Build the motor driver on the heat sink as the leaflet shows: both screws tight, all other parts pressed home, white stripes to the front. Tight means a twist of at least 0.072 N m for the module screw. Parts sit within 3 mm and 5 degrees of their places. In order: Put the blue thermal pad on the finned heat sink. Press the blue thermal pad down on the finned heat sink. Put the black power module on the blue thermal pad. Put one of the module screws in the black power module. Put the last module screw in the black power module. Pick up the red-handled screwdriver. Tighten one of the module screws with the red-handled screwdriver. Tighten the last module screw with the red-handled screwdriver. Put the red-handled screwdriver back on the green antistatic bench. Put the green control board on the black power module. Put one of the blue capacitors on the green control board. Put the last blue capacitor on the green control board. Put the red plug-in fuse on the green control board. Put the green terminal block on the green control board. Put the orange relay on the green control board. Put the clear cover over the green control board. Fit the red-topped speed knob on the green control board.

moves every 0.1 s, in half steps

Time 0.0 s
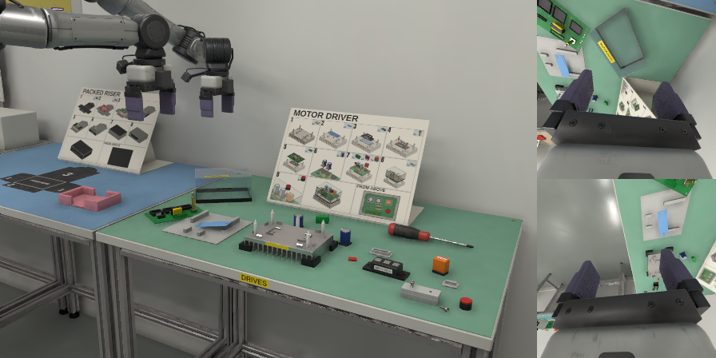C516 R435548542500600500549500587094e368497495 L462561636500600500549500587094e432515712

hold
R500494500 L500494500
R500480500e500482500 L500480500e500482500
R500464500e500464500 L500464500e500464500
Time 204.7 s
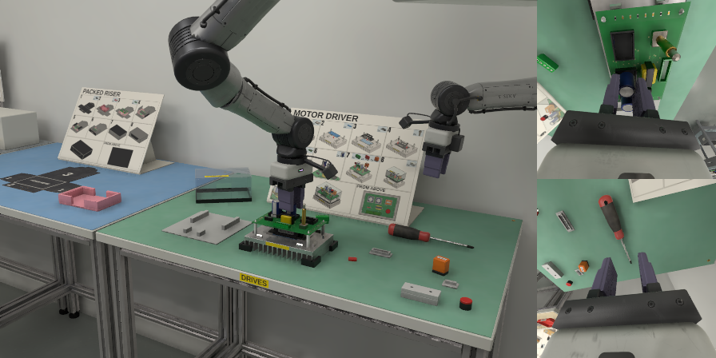C516 R600583553492600505557500582035e684522544 L514601542500600500429500429023e468511491

L500500500
L500498500
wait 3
L500498500500500500510
hold
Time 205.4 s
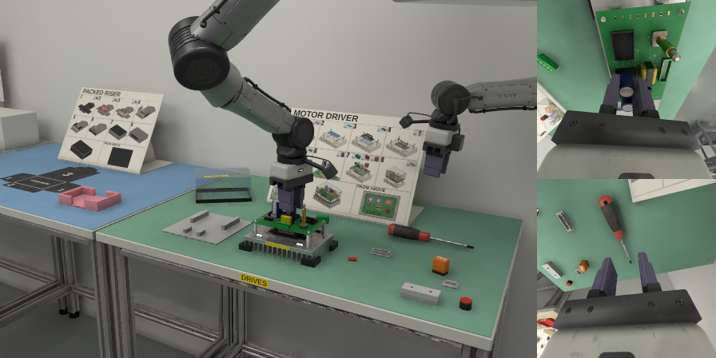C516 R600582554492600505557500582035e684522544 L514601542500600500429500429023e468511491

hold
hold
hold
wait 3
L500474500
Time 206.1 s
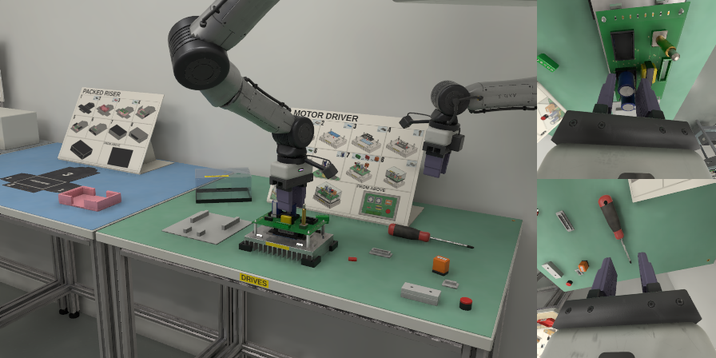C516 R600582553492600505557500582035e684522544 L514601542500600500429500429033e468511491

L506446495500504500500
L522432482500520500500
L547436464500538500500
L569466446499554502500e498492512
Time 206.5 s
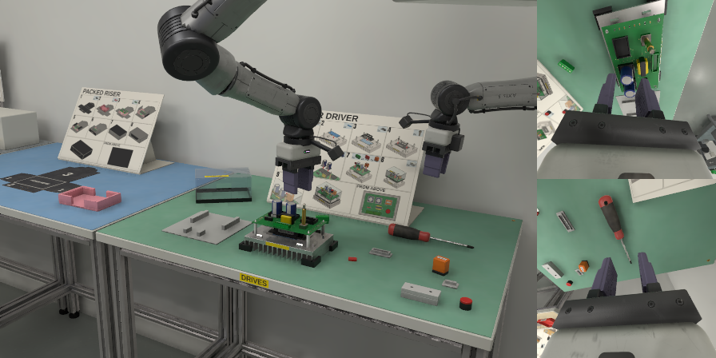C516 R600582554492600505557500582035e684522544 L519588538500600500420500440033e464506489

L580502437499566502500
L583542435500568500500
L578572438498562499500
L570590444498556499500e559548518
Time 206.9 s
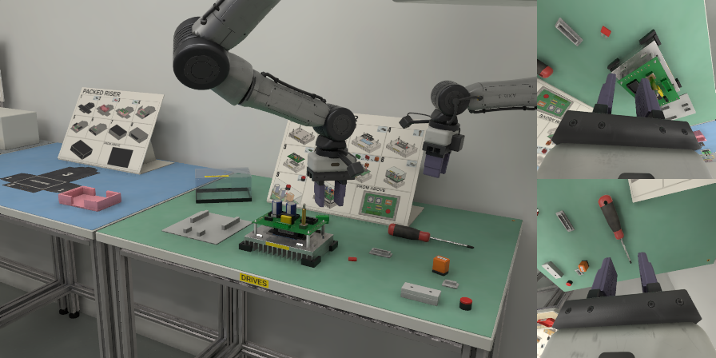C516 R600583553492600505557500582035e684522544 L536595524499600500401499485033e471512493

L560596454500548500500e562548515
L545584464500538500500e556542509
L532566472500528500500e545532503
L517542486500514500500e529518501
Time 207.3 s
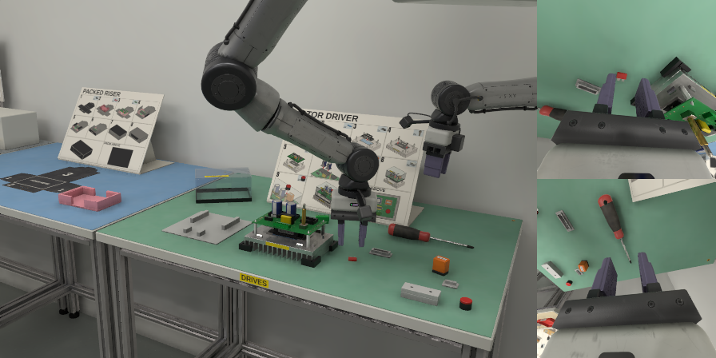C516 R600582553492600505557500582035e684522544 L547614516499600500401499515033e483521495

L506524495500504500500e515510500
L501510498
L500504500
hold
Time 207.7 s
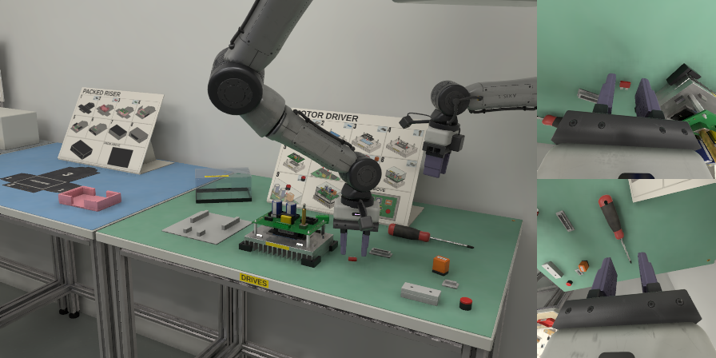C516 R600583553492600505557500582035e684522544 L548617515499600500401499517033e485523495

hold
hold
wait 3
L497500501
hold
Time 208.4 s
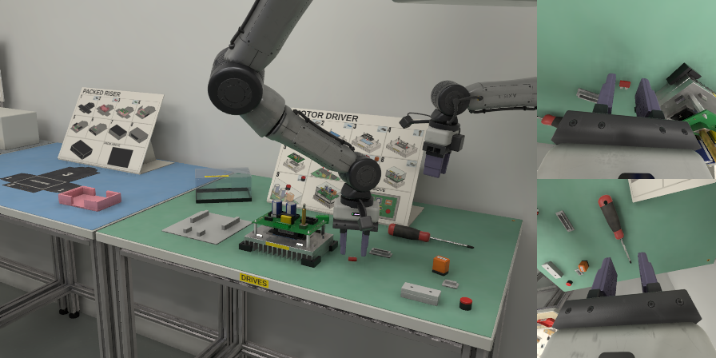C516 R600582553492600505557500582035e684522544 L548617515499600500401499517033e485523495

hold
hold
L499518502501500498500
L499534502
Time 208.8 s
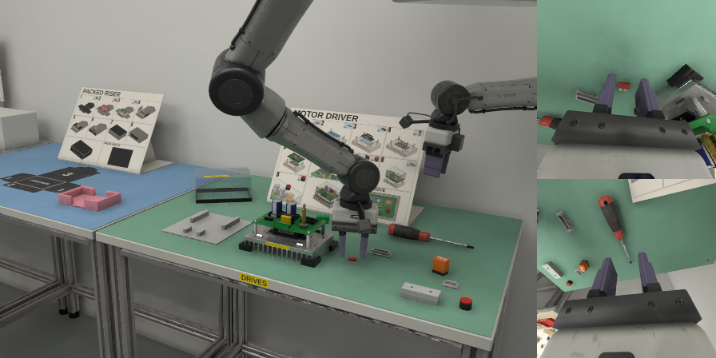C516 R600582554492600505557500582035e684522544 L547620516500600500401500517033e486523495

L500530500
L500518500
L499510502
L500506500
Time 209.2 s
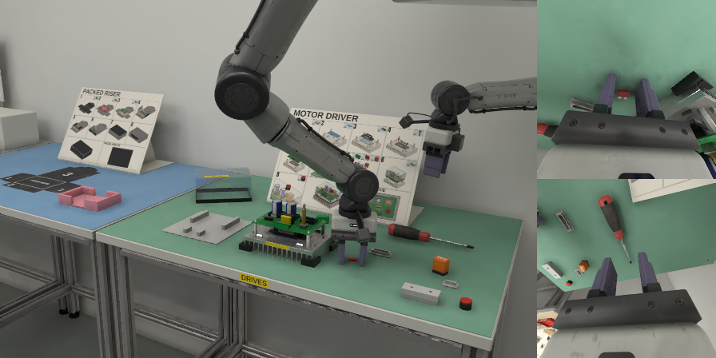C516 R600582553492600505557500582035e684522544 L547624516500600500401500517033e488525495

hold
L500500500
hold
hold
L500500500500500500477
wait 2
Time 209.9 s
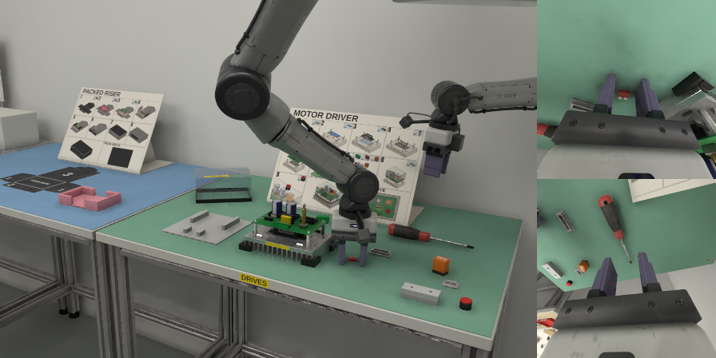C516 R600582553492600505557500582035e684522544 L547624516500600500401500517032e488525495

hold
hold
hold
hold
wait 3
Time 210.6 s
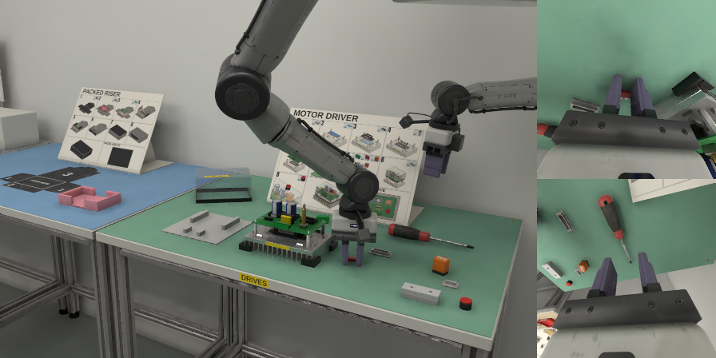C516 R600582553492600505557500582035e684522544 L547624516500600500401500517018e488525495

L500474500498498499500
L496446501496494499500e470476508
L484428504488480498500e458468508
L475422505478462497500e451466502
